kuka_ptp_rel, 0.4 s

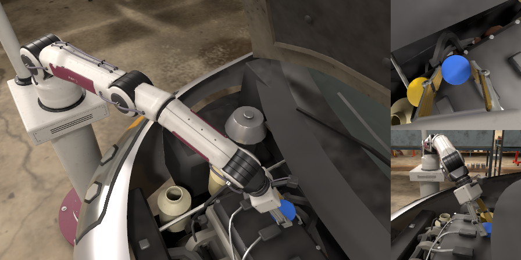R joints 70 77 28 28 52 -55, 406 -756 409, 49 -27 -83, -47 -88 1, 70. Camera -57 -956 1229, 39 54 -75, 83 -55 3

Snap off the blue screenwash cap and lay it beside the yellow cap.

PTP_REL {A1 0.04, A2 0.10, A3 -0.16, A4 0.15, A5 0.10, A6 -0.01}
GRIP(84.6)
